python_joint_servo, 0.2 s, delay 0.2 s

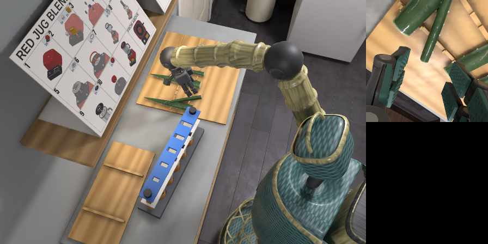R joints 155 -9 5 98 -8 -72 139, 687 -164 979, -22 -28 -93, 78 -62 0, 55. Torso joints 434. Base. Camera 145 605 2223, 31 -41 -86, -80 -60 0
arm.servo_j([2.705, -0.165, 0.080, 1.709, -0.142, -1.250, 2.430])
arm.gripper.move(0.055)
torso.move(0.434)
base.move(0.000, 0.000, 0.000)

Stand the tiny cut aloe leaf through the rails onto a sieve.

arm.servo_j([2.777, -0.238, 0.049, 1.887, -0.176, -0.952, 2.550])
arm.gripper.move(0.050)
